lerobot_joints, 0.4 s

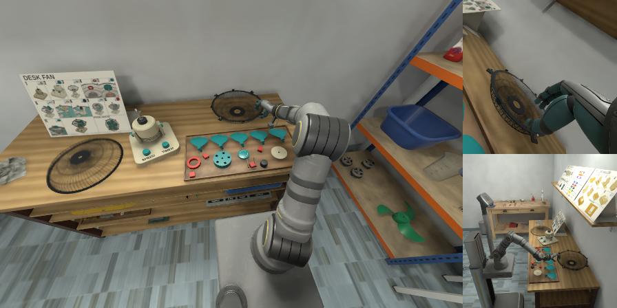R joints 23 28 0 97 -84 -43 61, 620 -82 120, 48 21 -85, 78 34 52, 32, tips 13 17 104, 18 62 106, 3 62 105. Torso joints 493. Base. Head -9 53. Camera 13 147 607, 60 -9 -79, -15 -99 0
{"j1.pos": 23.0, "j2.pos": 28.4, "j3.pos": -0.3, "j4.pos": 97.1, "j5.pos": -83.9, "j6.pos": -42.8, "j7.pos": 60.6, "grip.pos": 40, "thumb_x.pos": 12.9, "thumb_y.pos": 16.9, "thumb_z.pos": 104.3, "index_x.pos": 18.0, "index_y.pos": 61.8, "index_z.pos": 105.5, "middle_x.pos": 3.3, "middle_y.pos": 61.6, "middle_z.pos": 105.3, "t1.pos": 492.6, "forward.pos": 0.0, "left.pos": 0.0, "turn_left.pos": 0.0, "pan.pos": -8.5, "tilt.pos": 52.6}

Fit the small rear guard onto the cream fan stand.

{"j1.pos": 21.2, "j2.pos": 42.1, "j3.pos": 1.9, "j4.pos": 89.4, "j5.pos": -75.7, "j6.pos": -40.6, "j7.pos": 50.9, "grip.pos": 37, "thumb_x.pos": 12.9, "thumb_y.pos": 18.9, "thumb_z.pos": 104.3, "index_x.pos": 18.0, "index_y.pos": 58.8, "index_z.pos": 105.5, "middle_x.pos": 3.3, "middle_y.pos": 59.5, "middle_z.pos": 105.3, "t1.pos": 492.6, "forward.pos": 0.0, "left.pos": 0.0, "turn_left.pos": 0.0, "pan.pos": -8.5, "tilt.pos": 52.6}
